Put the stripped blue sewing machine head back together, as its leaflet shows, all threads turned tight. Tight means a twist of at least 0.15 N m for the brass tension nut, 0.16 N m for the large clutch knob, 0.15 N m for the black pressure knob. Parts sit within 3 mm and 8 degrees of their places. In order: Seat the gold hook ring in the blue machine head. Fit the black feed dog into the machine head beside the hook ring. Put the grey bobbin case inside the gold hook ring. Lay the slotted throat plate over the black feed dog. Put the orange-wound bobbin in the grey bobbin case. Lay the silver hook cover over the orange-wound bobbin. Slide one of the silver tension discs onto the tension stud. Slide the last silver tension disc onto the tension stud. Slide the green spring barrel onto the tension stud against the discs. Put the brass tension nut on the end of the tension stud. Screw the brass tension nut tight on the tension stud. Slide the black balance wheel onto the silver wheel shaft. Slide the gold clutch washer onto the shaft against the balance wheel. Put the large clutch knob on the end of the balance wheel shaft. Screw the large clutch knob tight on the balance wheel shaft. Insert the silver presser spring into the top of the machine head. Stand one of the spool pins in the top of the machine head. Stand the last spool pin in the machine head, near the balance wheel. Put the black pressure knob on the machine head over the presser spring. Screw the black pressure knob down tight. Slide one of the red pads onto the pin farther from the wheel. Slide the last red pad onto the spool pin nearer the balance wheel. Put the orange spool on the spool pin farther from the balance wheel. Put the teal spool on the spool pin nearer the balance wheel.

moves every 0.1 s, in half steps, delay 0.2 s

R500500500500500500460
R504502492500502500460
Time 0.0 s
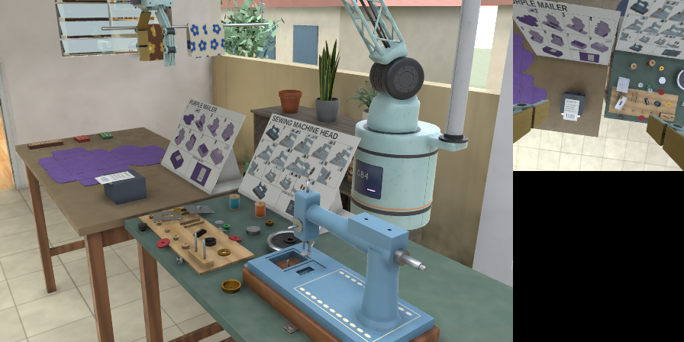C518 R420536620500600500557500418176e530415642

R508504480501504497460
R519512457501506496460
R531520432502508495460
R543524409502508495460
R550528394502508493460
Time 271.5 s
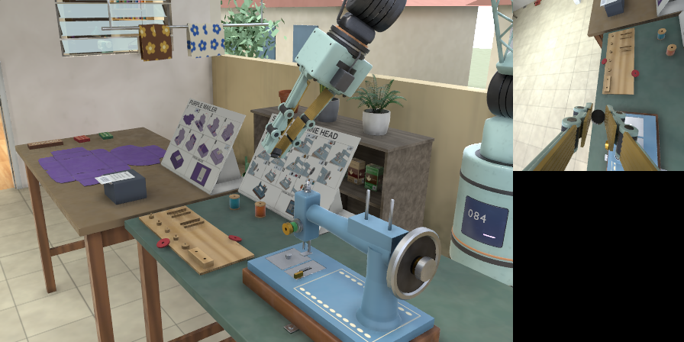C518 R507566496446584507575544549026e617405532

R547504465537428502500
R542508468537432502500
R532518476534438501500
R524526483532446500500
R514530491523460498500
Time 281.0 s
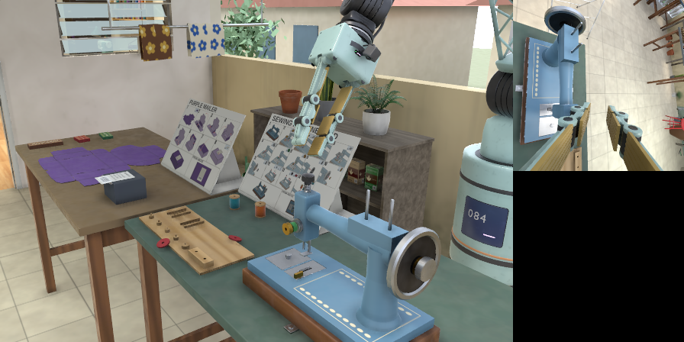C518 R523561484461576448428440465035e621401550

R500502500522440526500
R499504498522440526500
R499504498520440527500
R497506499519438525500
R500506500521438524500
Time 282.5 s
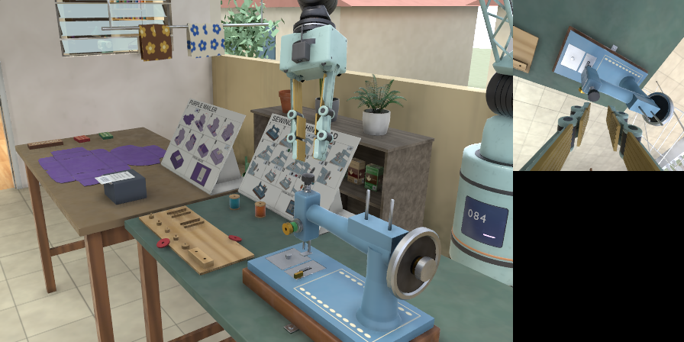C518 R522565484495590456585481451035e607407547

R500510500520436516500
R498508501520438516500
R500508500520436516500
R500510500520436514500
R500510500522436514500
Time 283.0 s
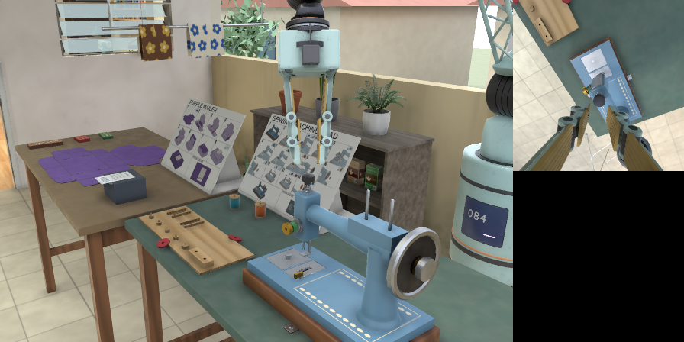C518 R522568484501596471600501506035e604409542

R497508499523438511500
R499506498523438511500
R500506500522444509500
R503504501519454506500
R500510500514466504500
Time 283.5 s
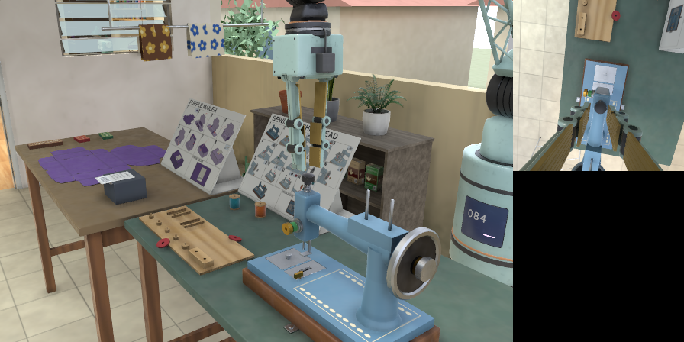C518 R522570484501600491579505562035e603412534

R498524501507482502500
R500530500503492501500
R500530500
R502522499
hold
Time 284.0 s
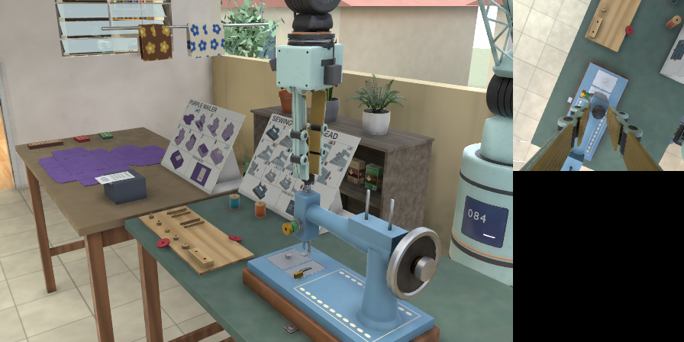C518 R522575484500600499563500578035e601414528

hold
hold
R500500500500500500477
hold
hold
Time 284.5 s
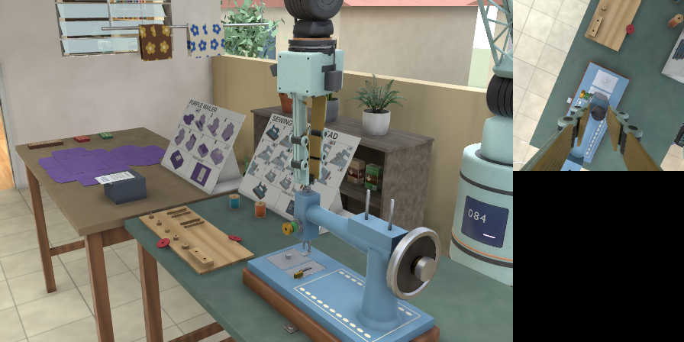C518 R522577484500600499563501578035e600415528

hold
hold
hold
R499500498500510500500
R499500498500526500500
R499500498500546500500
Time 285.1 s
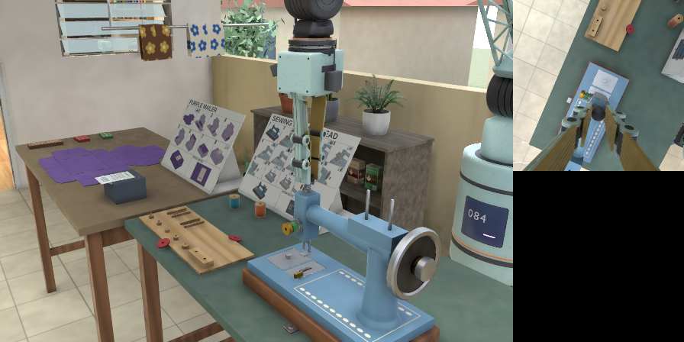C518 R522577484500600499563500578026e600415528

R499500498500566500500
R499500498500578500500
R499500498500582500500
R497500499500582500500
R497500499500584500500
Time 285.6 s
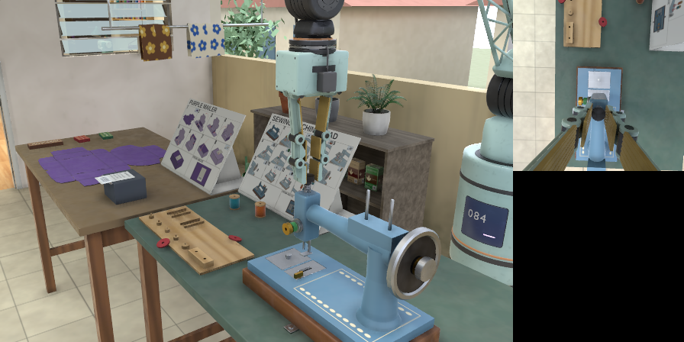C518 R522577484500600500591501541026e600415528

R497500499500584500500
R497500499500584500500
R497500499498582501500
R497500499498582501500
R497500499500584500500
